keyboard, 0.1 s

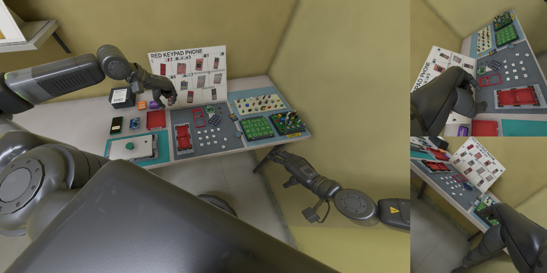R 282 518 171, -12 95 27, -37 -30 88, 96, tips 15 -12 123, 21 106 124, 4 106 125, -13 107 122, -28 104 102. L -152 401 416, 1 100 0, -83 0 -56, 15, tips 15 -25 125, 15 -68 125, 6 -44 75, -10 -40 66, -22 -39 60. Base. Head 26 57. Camera 1424, 0 84 53, 100 0 0

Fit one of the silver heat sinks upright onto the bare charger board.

B 24 -5 -3.2
